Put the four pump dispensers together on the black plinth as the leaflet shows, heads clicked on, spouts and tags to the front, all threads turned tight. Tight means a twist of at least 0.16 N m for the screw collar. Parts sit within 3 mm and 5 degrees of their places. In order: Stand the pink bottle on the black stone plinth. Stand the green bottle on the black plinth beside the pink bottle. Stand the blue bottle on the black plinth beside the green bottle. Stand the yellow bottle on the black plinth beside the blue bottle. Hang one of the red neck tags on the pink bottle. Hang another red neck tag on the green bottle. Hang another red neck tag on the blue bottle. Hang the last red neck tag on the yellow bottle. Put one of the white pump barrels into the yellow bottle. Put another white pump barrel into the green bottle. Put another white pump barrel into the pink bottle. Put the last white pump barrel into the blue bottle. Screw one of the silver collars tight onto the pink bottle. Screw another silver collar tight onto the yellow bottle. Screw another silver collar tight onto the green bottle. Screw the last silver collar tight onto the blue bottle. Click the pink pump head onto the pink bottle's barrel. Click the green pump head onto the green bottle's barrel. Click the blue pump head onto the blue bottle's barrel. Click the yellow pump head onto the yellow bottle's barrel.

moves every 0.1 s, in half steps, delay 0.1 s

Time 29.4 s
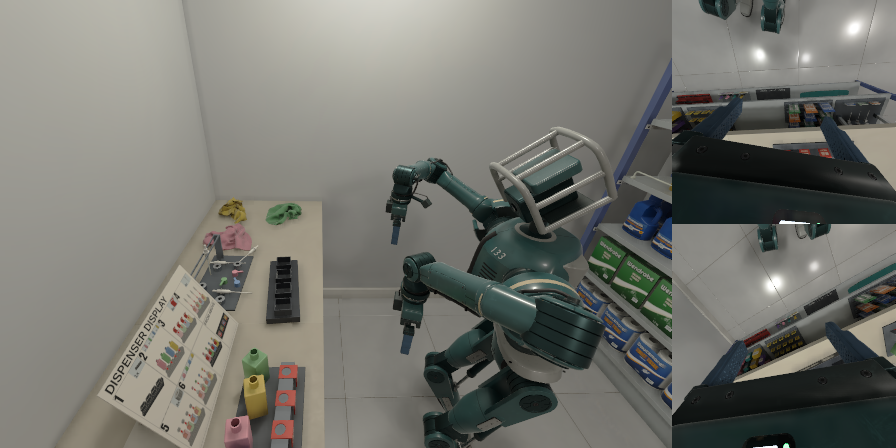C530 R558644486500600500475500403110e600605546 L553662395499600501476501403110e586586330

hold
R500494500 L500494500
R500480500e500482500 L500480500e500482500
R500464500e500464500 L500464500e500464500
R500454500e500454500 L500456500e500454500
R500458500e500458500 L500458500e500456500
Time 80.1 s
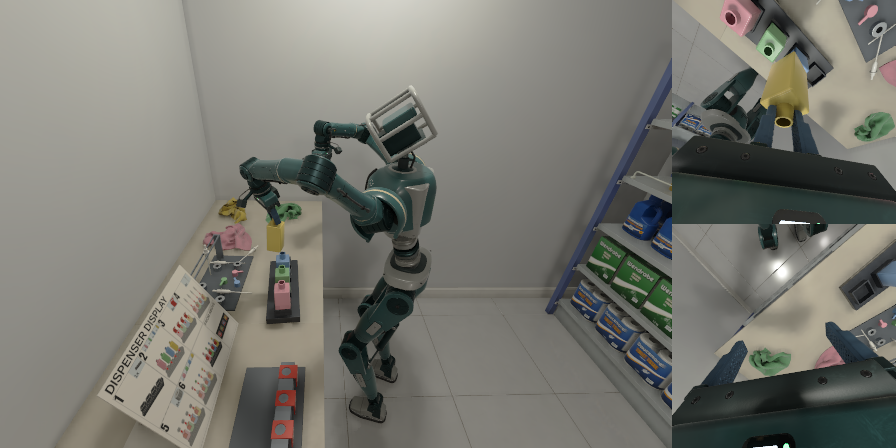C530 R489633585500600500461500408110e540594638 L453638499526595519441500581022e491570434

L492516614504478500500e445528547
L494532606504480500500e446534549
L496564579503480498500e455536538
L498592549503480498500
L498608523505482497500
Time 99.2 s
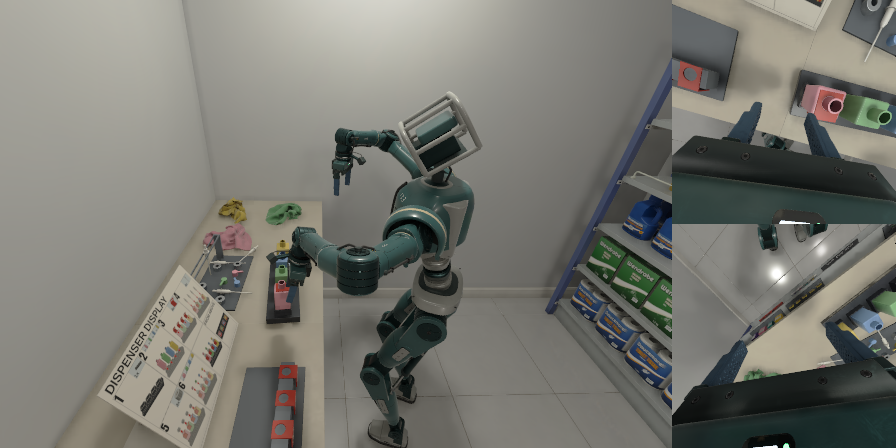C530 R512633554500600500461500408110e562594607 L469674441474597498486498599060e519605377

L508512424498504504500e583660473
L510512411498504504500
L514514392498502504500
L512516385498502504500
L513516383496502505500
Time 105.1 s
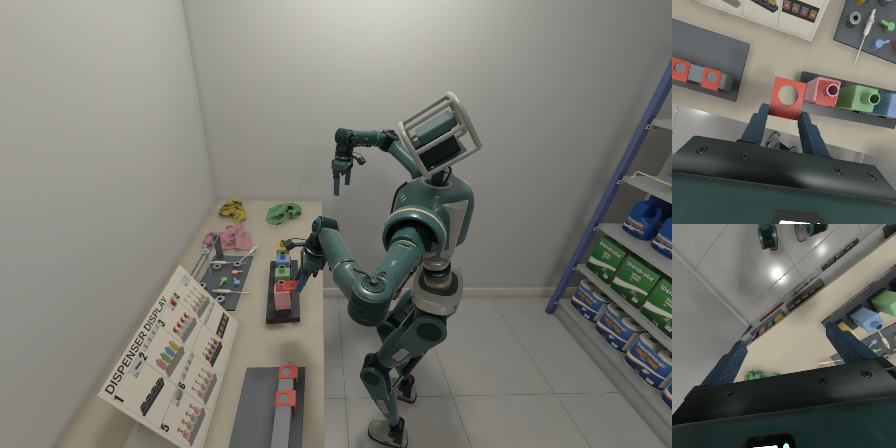C530 R512633554500600500461500408110e562594607 L477664445462592495489501599041e523614374

L491512612503498501500e406404612
L490520611
L490526611
L486530608503498501500
L481532600
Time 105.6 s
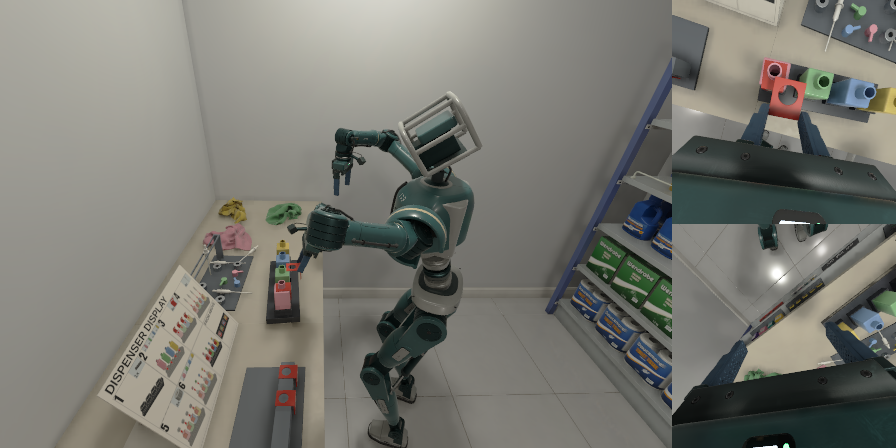C530 R512633554500600500461500408110e562594607 L476669474463593495488501599041e499590403

L471528566
L464520530
L472510508
hold
hold
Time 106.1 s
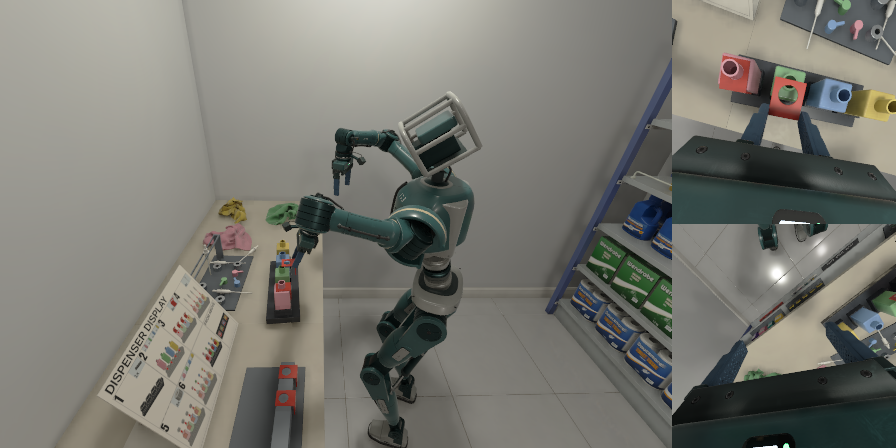C530 R512633554500600500461500408110e562594607 L470675485463593495487500599041e491590420

hold
hold
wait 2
L487508499499498498500e496512498
L476514496501496497500
L476514496501496497500
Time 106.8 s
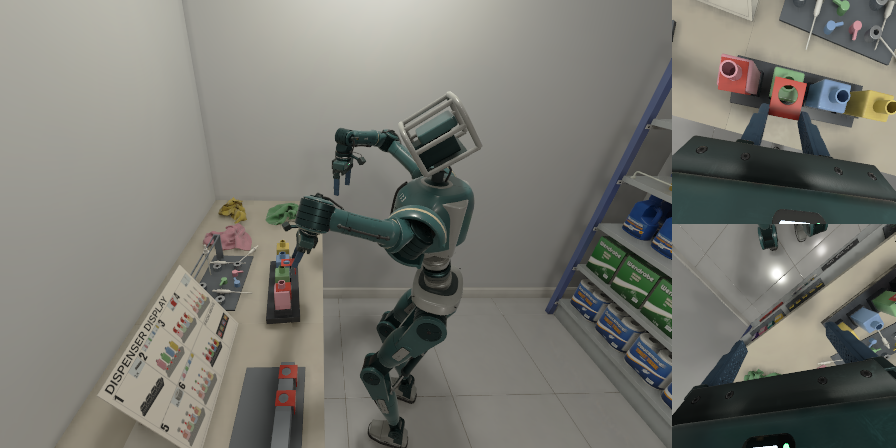C530 R512633554500600500461500408110e562594607 L469675486463593495487500599041e491591420

L483508496501496497500
L492504498
L497502499
L500506500
L500510500
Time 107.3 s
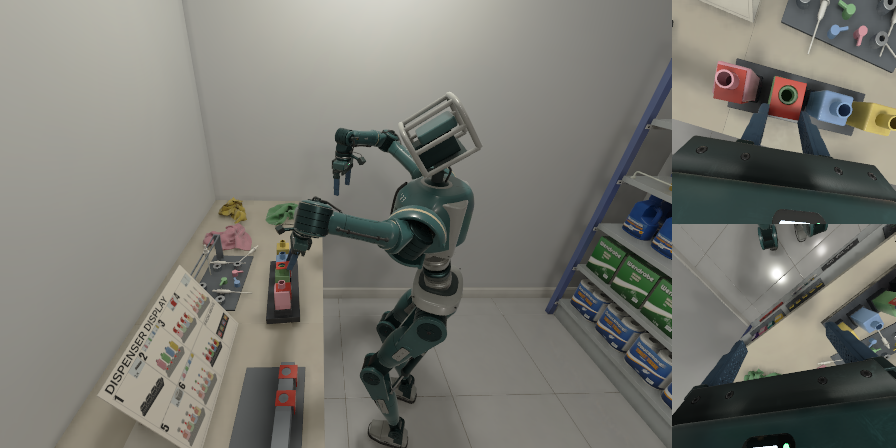C530 R512633554500600500461500408110e562594607 L465677485465594495484500599041e491593420

L500512500
L500510500
L500506500
hold
hold
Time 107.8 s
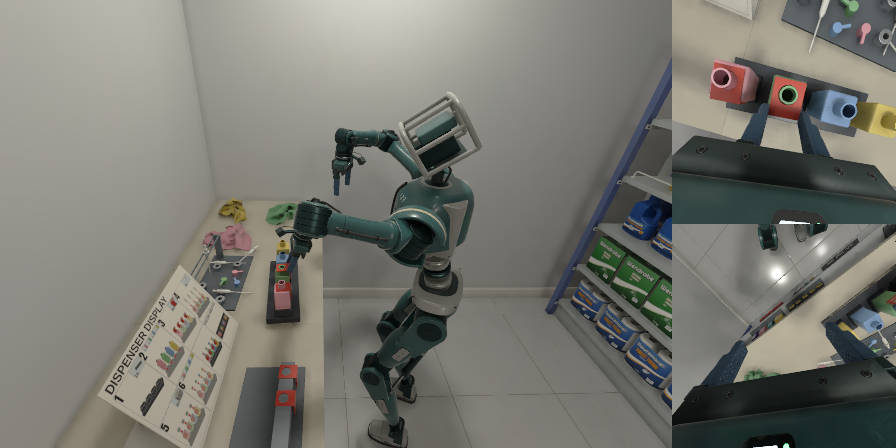C530 R512633554500600500461500408110e562594607 L465679485465594495484500599041e490594421

L500510500
L500520500
L500522500
L500518500500500500510
L500510500500500500503
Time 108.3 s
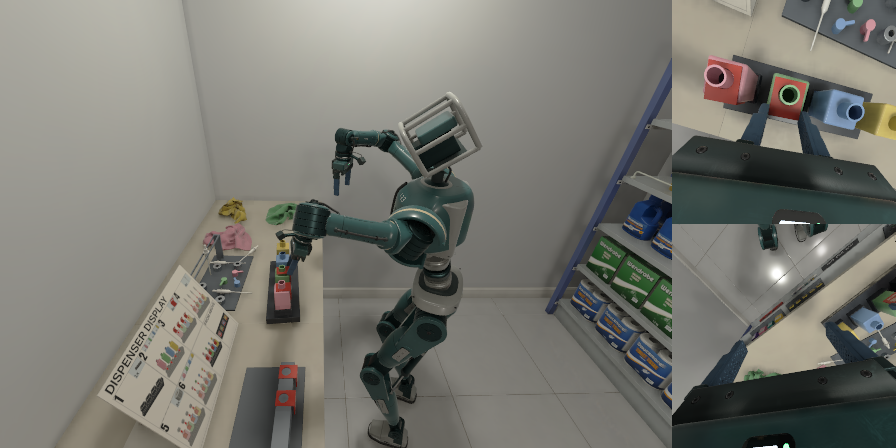C530 R512633554500600500461500408110e562594607 L465683485465594495484500599041e489595422

hold
L500496500
L503492501500500500512
hold
hold
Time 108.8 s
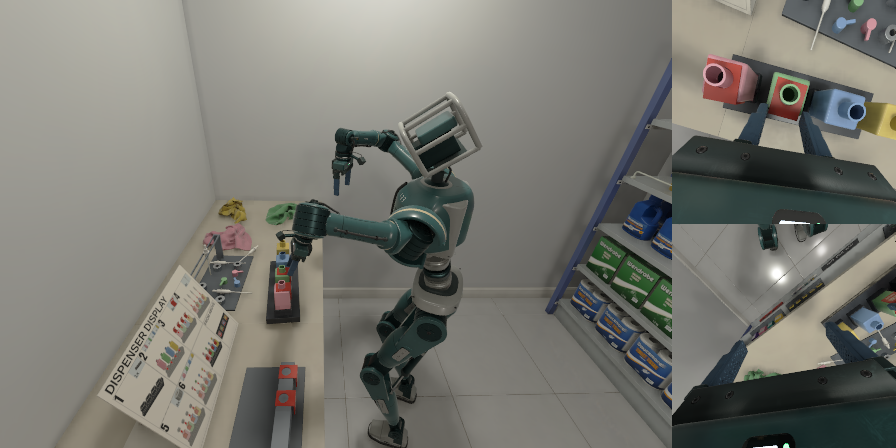C530 R512633554500600500461500408110e562594607 L465683485465594495484500599049e489595422

hold
hold
hold
L504486500501500502468
L511478502501502502500
L527496504499504503500
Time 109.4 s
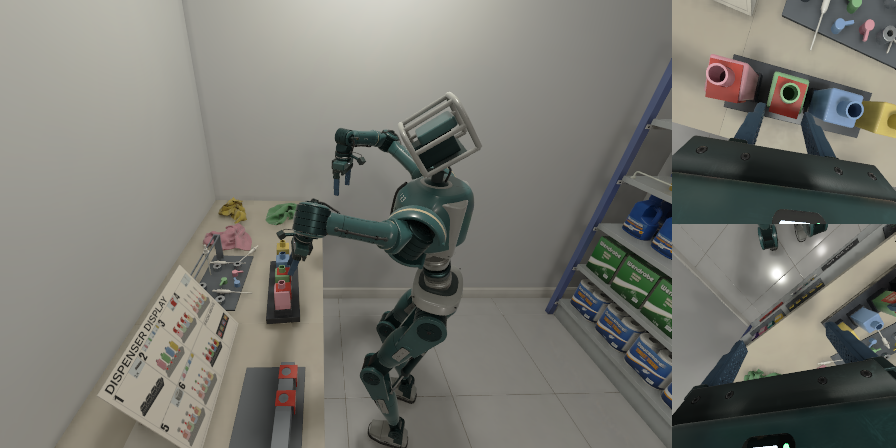C530 R512633554500600500461500408110e562594607 L466681485465593495484499599046e489595422

L534524505498506504500
L520534502
L500526500500502500500
L492514498
hold
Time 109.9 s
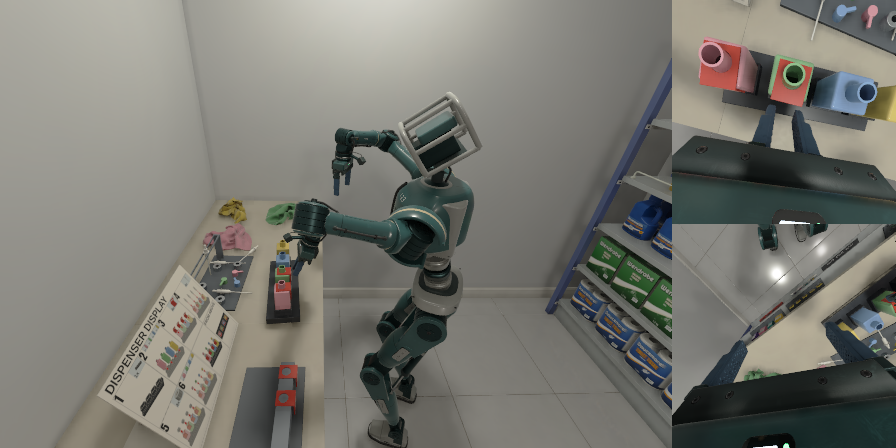C530 R512633554500600500461500408110e562594607 L470686486463593495487500599024e489595424

hold
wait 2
L497500499
L493500500502500499500
L492502498
L492502498502500499500
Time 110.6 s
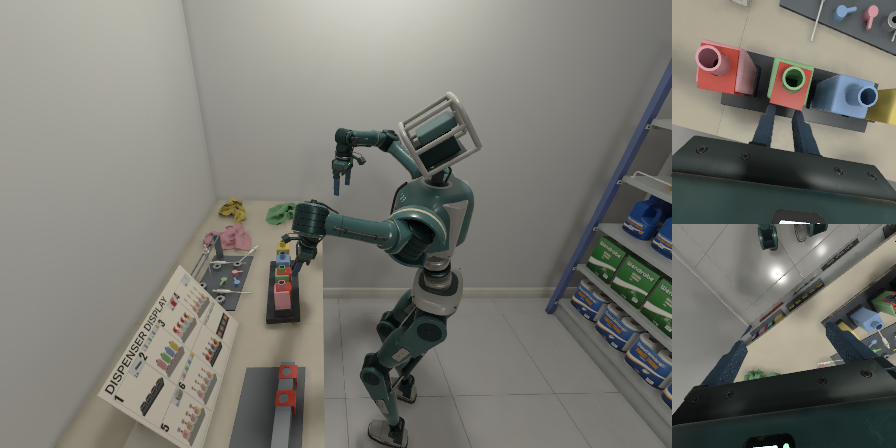C530 R512633554500600500461500408110e562594607 L469686485463593496487499599024e489596423

hold
hold
L502500499
L504500500
L506500501
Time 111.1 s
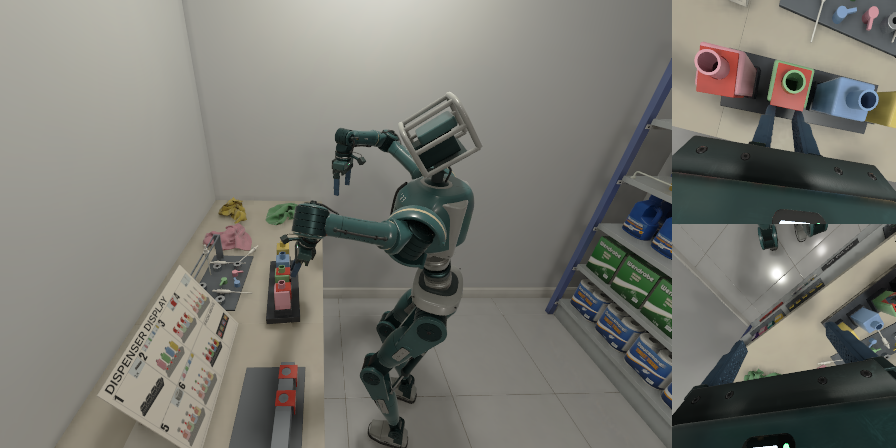C530 R512633554500600500461500408110e562594607 L468687485464593497487499599024e489596422

L507500503e498506497
L508500502
L507500500
L506500501
hold
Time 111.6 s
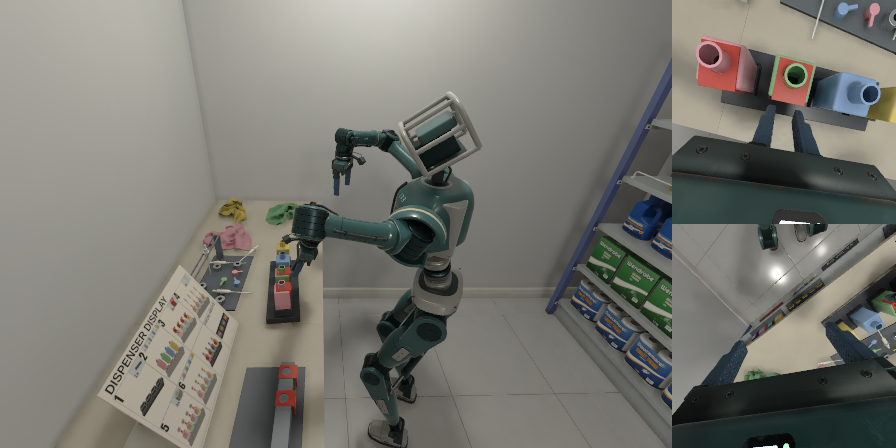C530 R512633554500600500461500408110e562594607 L470687485464593497487499599024e488597422

hold
hold
L511488502
L524474504
L531456504
L531446504
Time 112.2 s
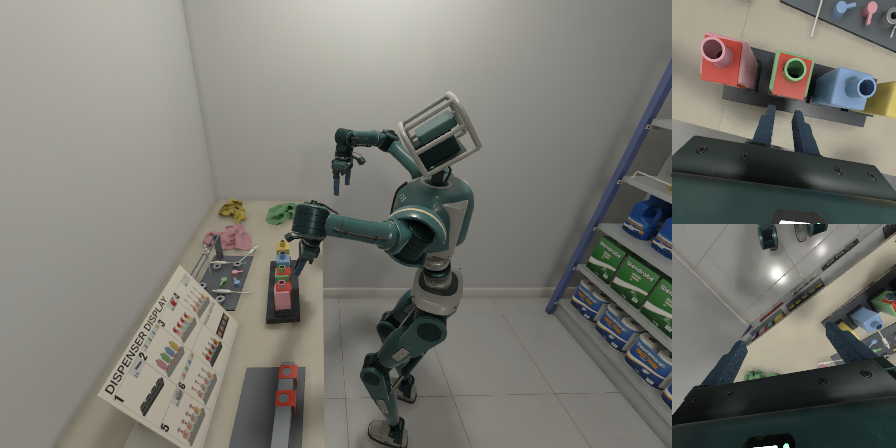C530 R512633554500600500461500408110e562594607 L472684486464593497487498599024e489595422

L521446503
L508454502
L503472501
hold
hold
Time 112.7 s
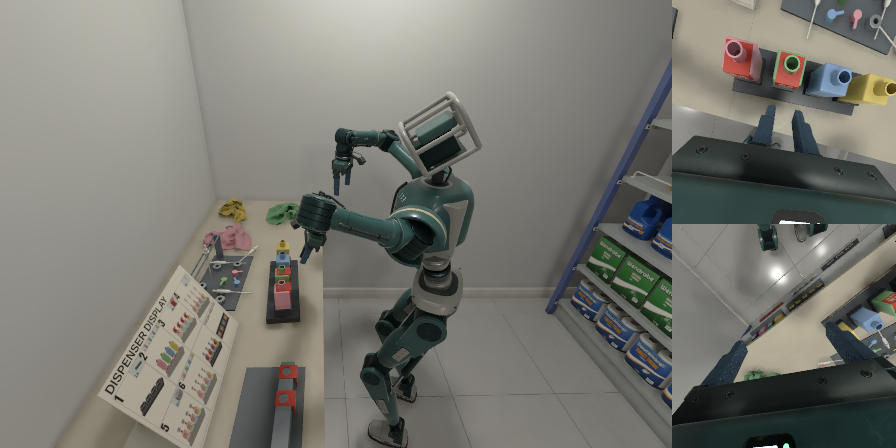C530 R512633554500600500461500408110e562594607 L477672486463593497487499599024e492588420

hold
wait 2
B502497500
B504491500
B507484499
B509478499
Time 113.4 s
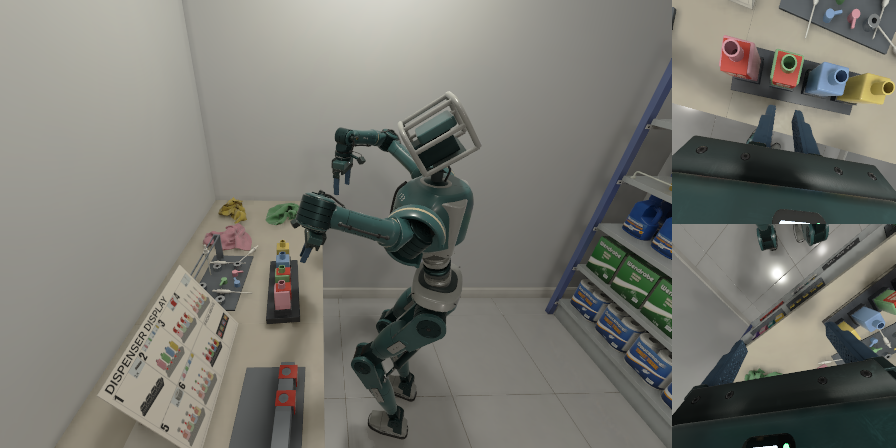C530 R511633556500600500461500408110e562594609 L477672489464593497487499599024e492588422

B512473499
B514469499
B515466499
B515465498
B515465498
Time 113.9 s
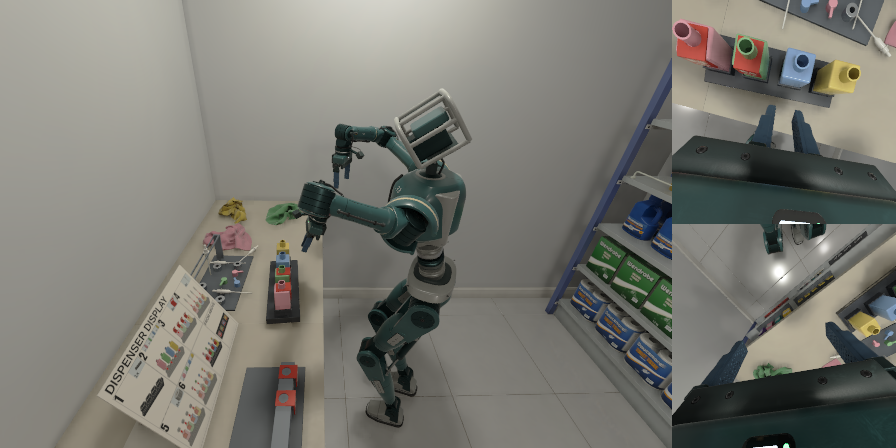C530 R511633574500600500461500408110e562594625 L477672506464593497488499599024e492588438

B515466499
B514468499
B512471499
B510476499
B508482499
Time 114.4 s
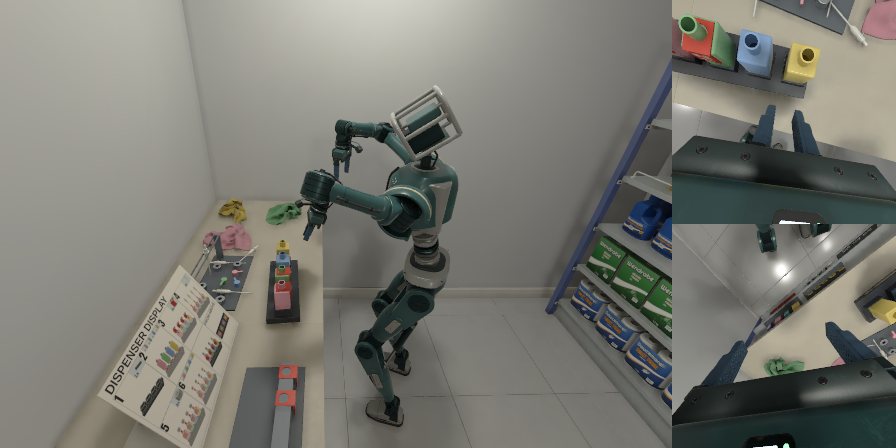C530 R512633593500600500460500408110e563594644 L476672526464593497488499599024e491588458

L499500498 B506488499
hold
hold
hold
hold
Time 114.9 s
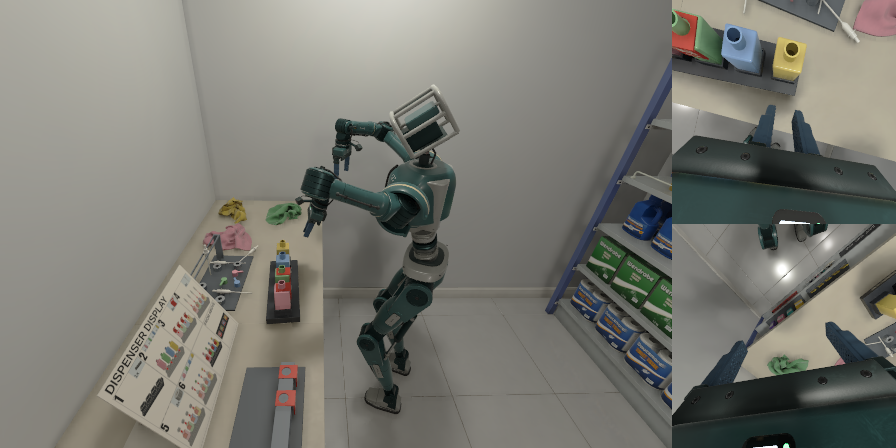C530 R512633598500600500460500408110e563594651 L476672530464593497488499599024e491588464

hold
L501498476
L502498447500500500536
L502502418
L503506401e547510399
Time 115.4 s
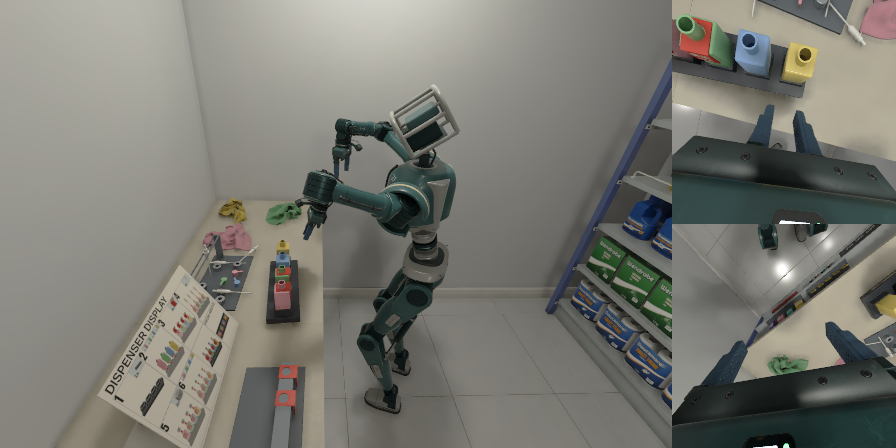C530 R512633598500600500460500408110e563594650 L476672523463593497489499599032e493589458

L503510394499502498500e559522389
L506510394e568550383
L505512392e581588377
L503512394
L504510402500502500500
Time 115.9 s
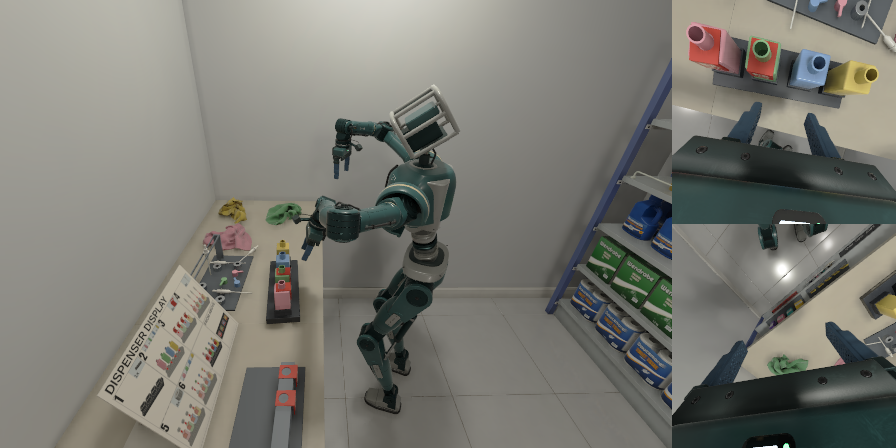C530 R512633598500600500460500408110e563594650 L476674495463593497490499599060e509600428

L503510412
L503510412499502498500
L501510402
L502512392497502499500
L503512386
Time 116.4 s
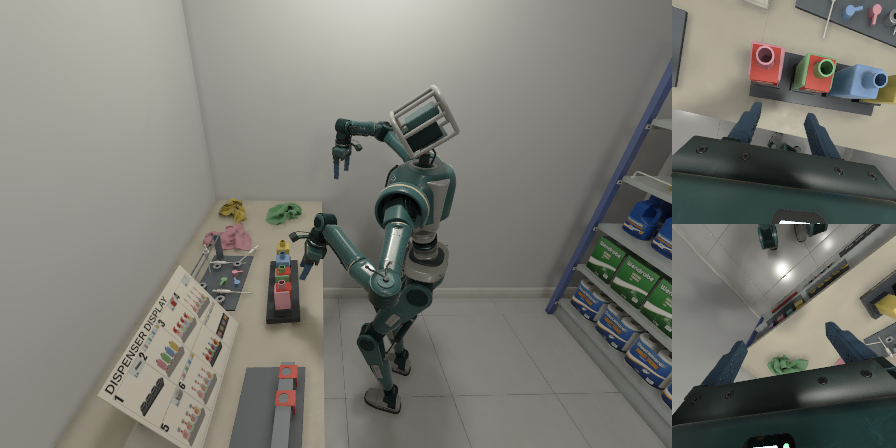C530 R512633598500600500460500408110e563594650 L477676470463593499491498600060e539641413

L503512386
L503512386497500499500
L502510387
L502508387
L502510387497502499500
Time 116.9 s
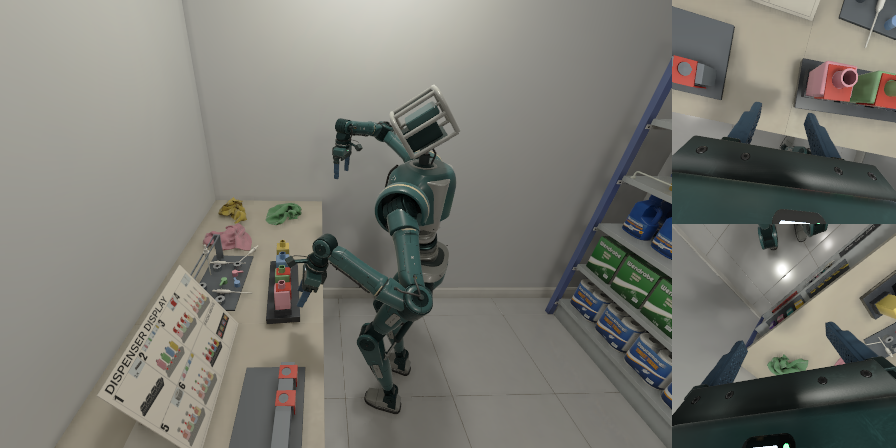C530 R512633598500600500460500408110e563594650 L477679441463593498493499600060e562656416

L502510387
L501510390
L501510390500500500500
L501510390
L501508390
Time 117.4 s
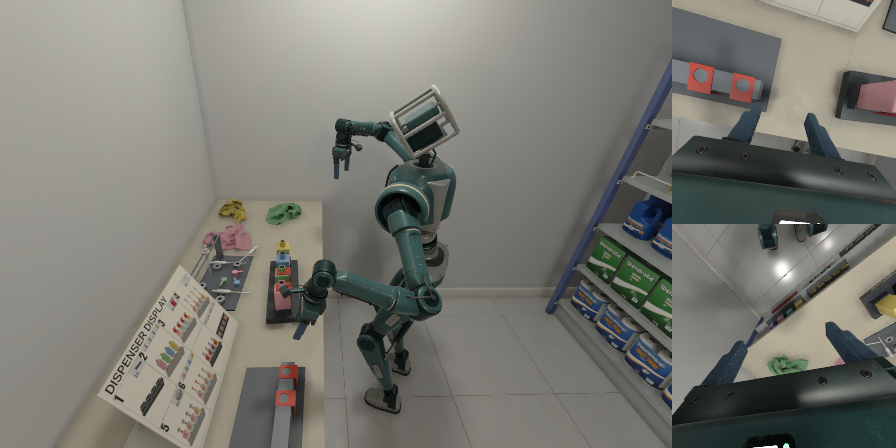C530 R512633598500600500460500408110e563594650 L478682411463593499494499600060e569657417

L502508392498502501500
L502510392
L501514393
L502520395497500499500
L499526417
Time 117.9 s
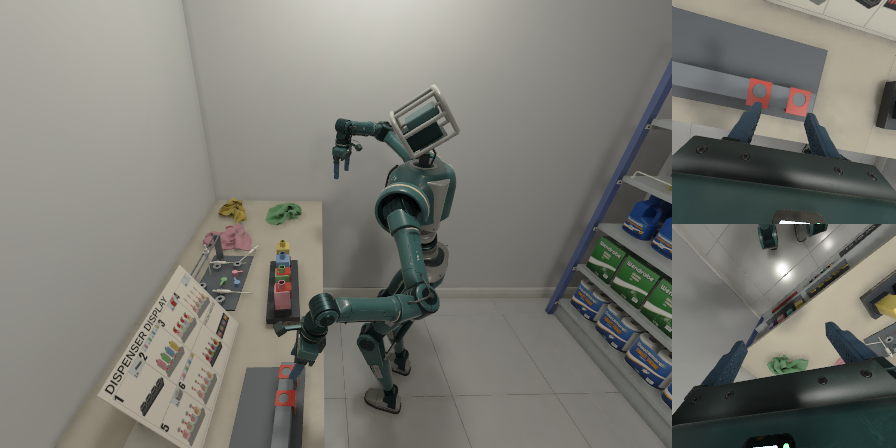C530 R512633598500600500460500408110e563594650 L478685383463593499495499600060e565654415

L499534453
L499530484
L500514496
hold
hold
